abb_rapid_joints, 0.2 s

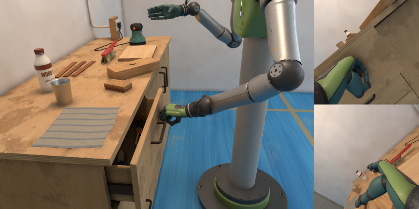R joints -5 23 3 139 40 -41 81, 470 -154 484, 45 89 -4, 89 -45 3, 96, tips 15 -12 123, 21 106 124, 4 106 125, -13 107 122, -28 104 102. L joints 4 52 -57 97 -69 -29 119, 447 239 61, 49 -14 -86, -82 24 -51, 0, tips 17 -38 106, 20 -49 107, 6 -43 68, -10 -41 61, -22 -40 55. Camera 395 1205 646, 8 -89 -45, -100 -6 -5
T_ROB_R: MoveAbsJ [-5.4,23.1,3.1,139.2,40.3,-41.3,80.6], vmax, fine, tool0;
T_ROB_R: g_MoveTo 96.0;
T_ROB_R: Set_thumb [14.9,-12.0,123.1];
T_ROB_R: Set_index [21.1,105.6,124.2];
T_ROB_R: Set_middle [3.9,106.3,125.3];
T_ROB_R: Set_ring [-12.6,106.7,121.6];
T_ROB_R: Set_little [-28.1,104.4,102.2];
T_ROB_L: MoveAbsJ [4.1,52.3,-57.2,96.9,-69.4,-28.7,119.3], vmax, fine, tool0;
T_ROB_L: g_MoveTo 0.0;
T_ROB_L: Set_thumb [17.1,-38.2,105.7];
T_ROB_L: Set_index [19.7,-49.3,106.5];
T_ROB_L: Set_middle [6.4,-43.4,68.4];
T_ROB_L: Set_ring [-9.8,-41.2,60.7];
T_ROB_L: Set_little [-21.6,-40.3,55.3];

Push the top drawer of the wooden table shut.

T_ROB_R: MoveAbsJ [-5.3,23.2,3.1,139.1,40.4,-41.3,80.5], vmax, fine, tool0;
T_ROB_L: MoveAbsJ [11.2,48.8,-58.0,91.5,-61.8,-24.5,113.7], vmax, fine, tool0;
T_ROB_L: Set_thumb [17.2,-40.5,104.5];
T_ROB_L: Set_index [19.5,-50.8,106.5];
T_ROB_L: Set_middle [6.3,-43.4,68.8];
T_ROB_L: Set_ring [-9.8,-41.3,61.0];
T_ROB_L: Set_little [-20.9,-39.5,56.0];
